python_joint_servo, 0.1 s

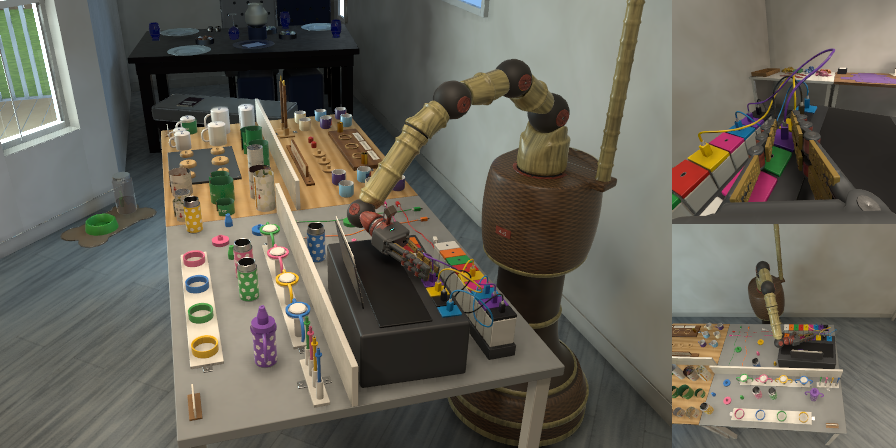R joints 9 51 35 52 77 87 41, 742 165 198, 2 98 -19, 100 -2 1, 24. Torso joints 291. Base. Camera 1840 1162 1102, -55 -69 -47, -78 63 -1
arm.servo_j([0.152, 0.897, 0.607, 0.904, 1.348, 1.516, 0.710])
arm.gripper.move(0.024)
torso.move(0.291)
base.move(0.000, 0.000, 0.000)

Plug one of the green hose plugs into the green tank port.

arm.servo_j([0.169, 0.866, 0.603, 0.921, 1.334, 1.531, 0.727])
arm.gripper.move(0.028)
